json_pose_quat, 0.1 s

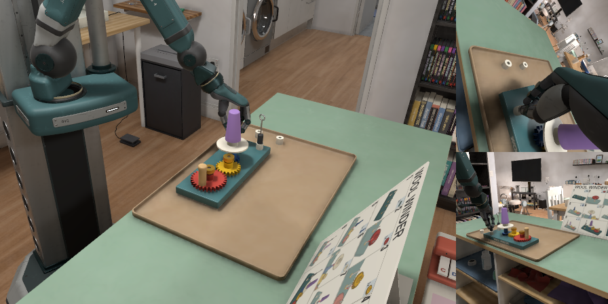R 370 358 76, 13 -7 -99, 54 84 1, 5, tips 16 35 124, 21 53 125, 3 57 126. Camera 1184 -315 640, -67 54 -52, 61 79 4
{"arm": {"position": [0.370, 0.358, 0.076], "rotation": [0.071, 0.283, 0.956, -0.018], "gripper": 0.005, "thumb": [0.016, 0.035, 0.124], "index": [0.021, 0.053, 0.125], "middle": [0.003, 0.057, 0.126]}}

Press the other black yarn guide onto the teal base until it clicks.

{"arm": {"position": [0.370, 0.358, 0.070], "rotation": [0.073, 0.283, 0.956, -0.018], "gripper": 0.000, "thumb": [0.016, 0.048, 0.119], "index": [0.020, 0.048, 0.123], "middle": [0.004, 0.048, 0.122]}}
